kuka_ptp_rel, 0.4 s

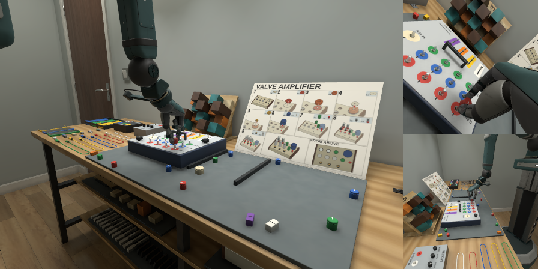R joints 21 58 118 -35 0, 524 -161 96, 4 -1 -100, 93 -36 4, 4, tips 16 34 124, 16 61 125, 6 45 63. Torso joints 818. Base. Camera -104 -406 266, 94 23 -23, 24 -97 -1

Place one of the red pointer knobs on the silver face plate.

PTP_REL {A1 0.02, A2 1.87, A3 -0.93, A4 -0.94, A5 -0.02}
GRIP(0.0)
